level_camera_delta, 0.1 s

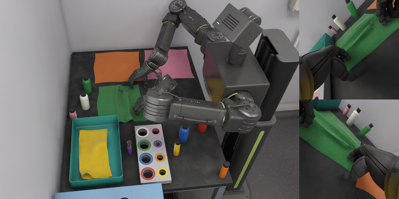R -28 1089 1106, 0 100 -1, -99 0 -12, 50, tips 13 8 104, 18 70 105, 3 71 105, -11 71 102, -24 73 92. L 2 1090 949, 0 100 0, 99 0 11, 50, tips 12 -8 104, 18 -70 105, 3 -70 105, -10 -71 102, -23 -73 92. Base. Camera 1107, 2 73 68, 100 -3 0

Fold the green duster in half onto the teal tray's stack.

R500502501500500500501t500500500i500500500m500500500r500500500l500500500 L500501500500500500501t500500500i500500500m500499500r500501500l500500500 B500500500
